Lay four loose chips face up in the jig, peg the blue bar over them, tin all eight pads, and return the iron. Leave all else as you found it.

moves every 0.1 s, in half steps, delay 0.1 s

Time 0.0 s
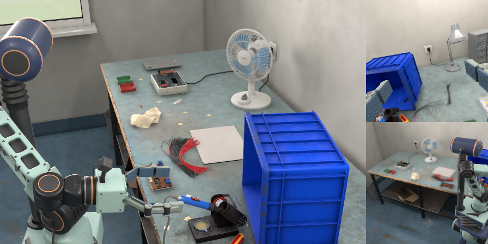C528 R490661473597515521522496402138e367622519

hold
R512502516498496502500
R531508541497488507500
R550512563494480509500
R559516578494476511500
R559516588494474511500
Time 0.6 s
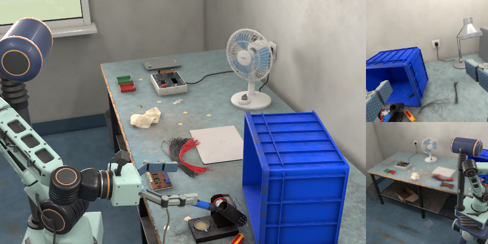C528 R498663482593521531532495406138e369620517

R555516597492474512500
R549516600492474512500e526486460
R542516602494474509500e526488460
R533518601493474508500e533486473
R528518606493476508500e537486480
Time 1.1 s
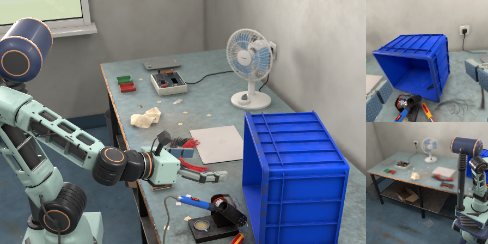C528 R513668511578535552557494418138e381614506

R521518608495476507500e533488473
R513518610495476507500e534490475
R506516607495476507500
R501518610495476505500
R494518608495476505500
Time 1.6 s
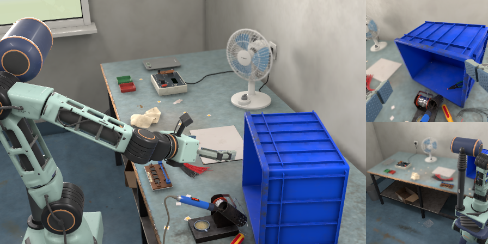C528 R516673541562543565574494433138e390611502

R488518609495476505500
R482518608497476505500
R475518607497478505500
R468518603497478505500e532496495
R462518600497478505500e534496495
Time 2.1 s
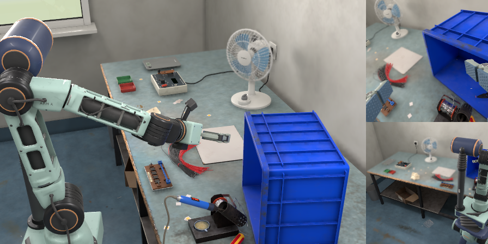C528 R511678570545549575587496451138e400609502

R457518599499478504500
R453518598499478504500
R450518594497478505500
R449516590497480505500
R458514572499484504500
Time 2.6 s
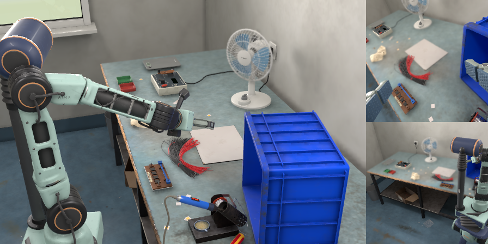C528 R499682594528552580595499468138e407608504

R500500500500500500500
hold
hold
hold
hold
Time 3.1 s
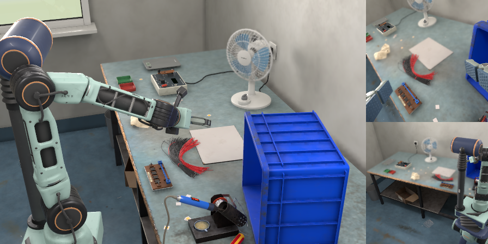C528 R498683597527553581595499469138e408608505

hold
hold
hold
Re506500489
hold
hold
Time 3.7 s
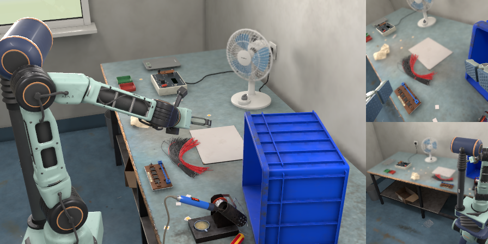C528 R498683597527553581595499469138e409608503

hold
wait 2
B499502500
B499504500
B498507500
B497509500
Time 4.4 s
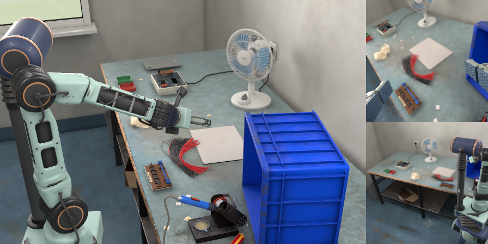C528 R498683598527553581595499469138e408608505

B496511500
B495514500
B494516500
B494518500
B494520500
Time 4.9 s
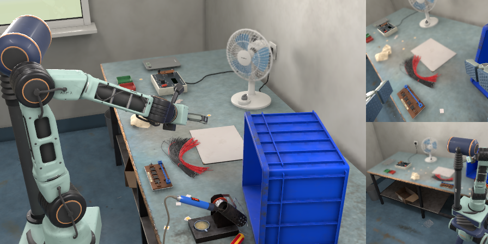C528 R495683604527553581595499469138e406608511

B493522500
B492523500
B491525500
B490527500
B490530500
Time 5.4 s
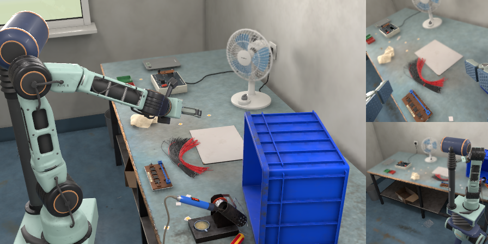C528 R491683616527553581595499469138e401608522

B490531500
B489532500
B488533500
B488535500
B488536500
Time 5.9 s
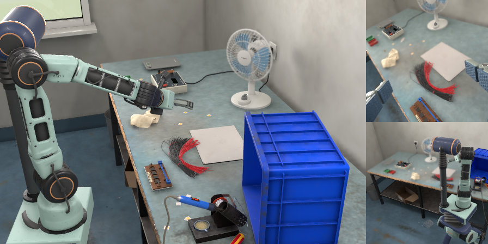C528 R484683632527553581595499469138e395608539

B488537500
B487538500
B487539500
B486539500
B486539500
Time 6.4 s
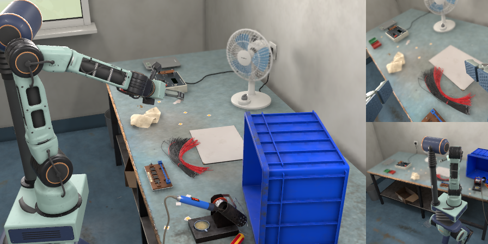C528 R475683655527553581595499469138e385608564

B486540500
B487540500
B487541500
B486541500
B486540500
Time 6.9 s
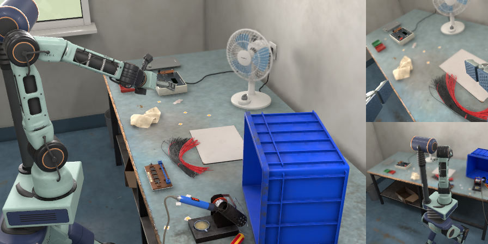C528 R468683674527553581595499469138e378608581

B486540500
B487539500
B487538500
B487538500
B487537500
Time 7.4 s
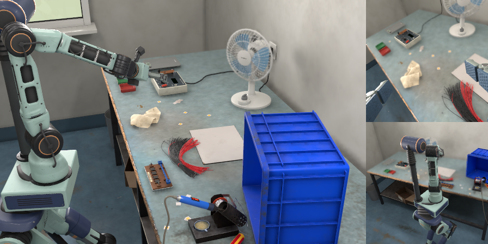C528 R458683697527553581595499469138e368608606

B488536500
B488535500
B488533500
B489532500
B490531500
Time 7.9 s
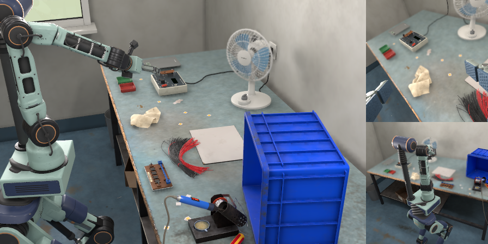C528 R451683714527553581595499469138e362608621

B490530500
B490528500
B491526500
B492524500
B493522500
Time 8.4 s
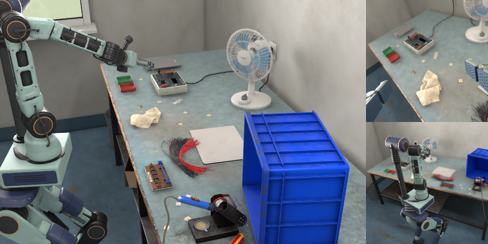C528 R445683730527553581595499469138e356608637

B493520500
B494518500
B494516500
B495514500
B496511500
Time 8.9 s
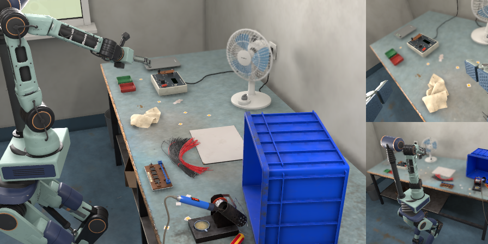C528 R441683740527553581595499469138e352608647

B497509500
B498507500
B499504500
B499502500
hold
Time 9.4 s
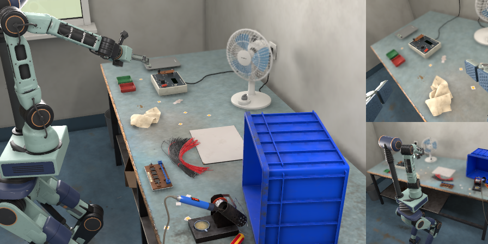C528 R440683745527553581595499469138e350608651

hold
hold
hold
R502498502
R509496504502500500500
R522490508504498499500
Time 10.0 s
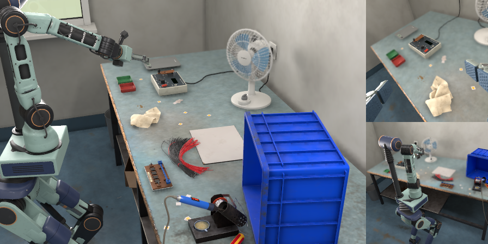C528 R440682745527552581595499469138e351608652

R535482511505498497500
R550476514507498496500
R563470518509496496500
R568474525509494494500
R555494540503490495500
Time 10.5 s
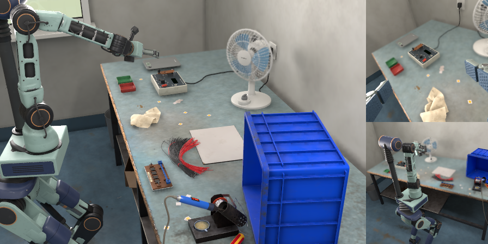C528 R453677749526547585596498472138e359608657

R540516557495484497500
R535532568492482500500
R531540571492482500500
R529548572492480500500
R528556574490478500500
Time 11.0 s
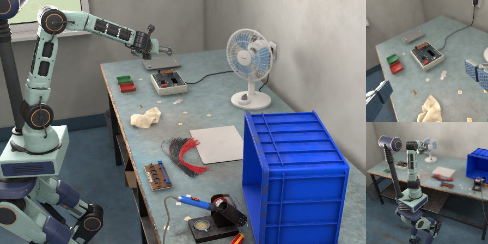C528 R464685767510552585599496491138e383615673

R524566575490478500500
R517572572490480500500
R512576567489480498500
R509578562490482500500
R506580556490482500500
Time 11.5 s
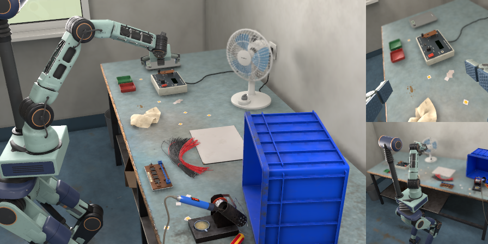C528 R469705786493561579599497512138e403631690

R500580551492484500500
R495576546492486500500
R494570538492486500500
R494562530494488499500
R493554524494490501500
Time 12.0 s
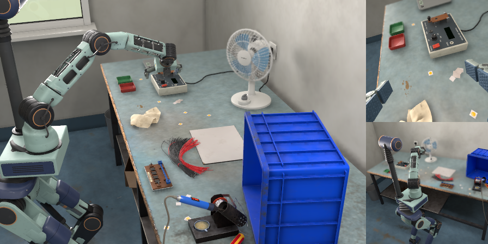C528 R468723797482567572597499526138e411645700

R493544518496492501500
R495532513496496499500
R497520507498498498500
hold
hold
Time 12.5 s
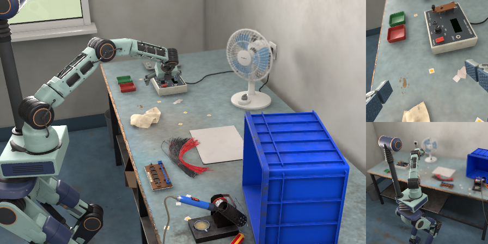C528 R467732801478570568595500531138e415654705

hold
hold
R498530511500500500460
R498562519500500500460
R496588527500500502460
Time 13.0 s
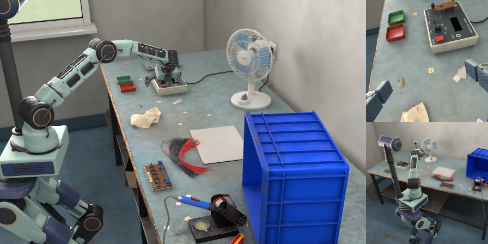C528 R467736802478570568595500531135e415655705

R497588527500500500460
R496572521500500500460
R497546515502500500460
R500522508502500500460
R500506502500500500470
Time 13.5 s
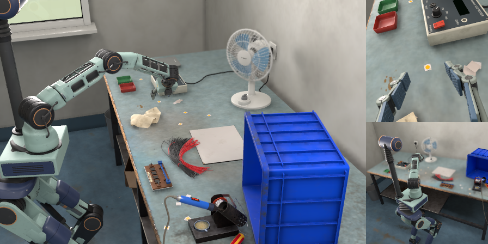C528 R466754808477569568595500532067e419669710

hold
hold
R492516522500502498479
R483530544
R479532547
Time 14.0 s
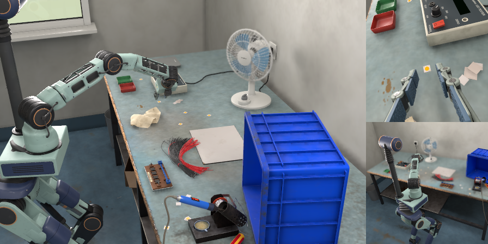C528 R465757811478570568595500531033e419671711

R487524535
R496520519
R499520506
R500516500
R500510500
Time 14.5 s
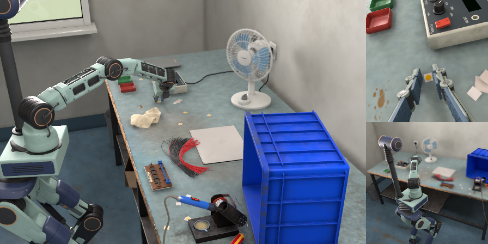C528 R462763817478570568595500531023e418679716

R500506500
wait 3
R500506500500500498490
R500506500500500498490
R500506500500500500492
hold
